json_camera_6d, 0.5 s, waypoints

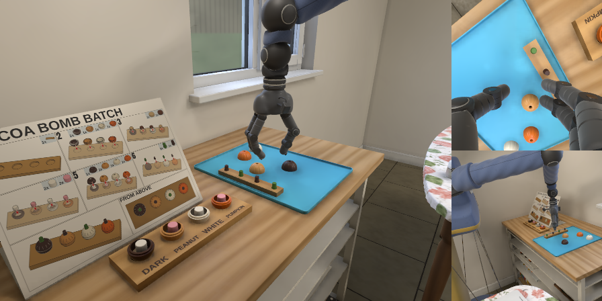R 133 -3 827, 1 93 37, -98 9 -19, 51, tips 0 -40 176, 15 33 178, -15 33 178. Base. Camera 415, -1 -93 -37
{"arm": {"position": [0.133, -0.003, 0.827], "rotation": [0.209, 0.364, -0.908, -0.978, 0.089, -0.189], "gripper": 0.051, "thumb": [0.000, -0.040, 0.176], "index": [0.015, 0.033, 0.178], "middle": [-0.015, 0.033, 0.178]}, "base": [0.000, 0.000, 0.000]}

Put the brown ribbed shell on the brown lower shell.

{"arm": {"position": [0.211, -0.015, 0.911], "rotation": [0.264, 0.358, -0.896, -0.964, 0.113, -0.239], "gripper": 0.048, "thumb": [0.000, -0.036, 0.177], "index": [0.015, 0.035, 0.178], "middle": [-0.015, 0.034, 0.178]}, "base": [0.000, 0.000, 0.000]}
